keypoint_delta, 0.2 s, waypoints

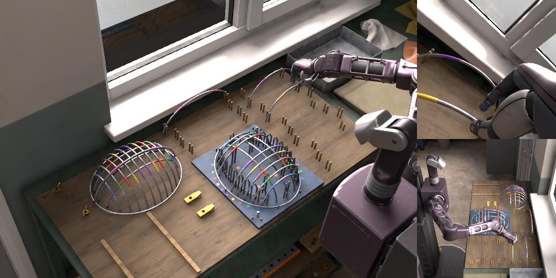R 325 1141 1336, -10 98 16, -52 -19 83, 6, tips 12 26 105, 13 53 105, 6 36 63, -8 34 55, -18 33 50. Base. Camera 1269, 2 73 68, 100 -3 0

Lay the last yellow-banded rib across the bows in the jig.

R499513500500499504504501497t500499500i500501500m499500500r500500500l500500500 B500500500
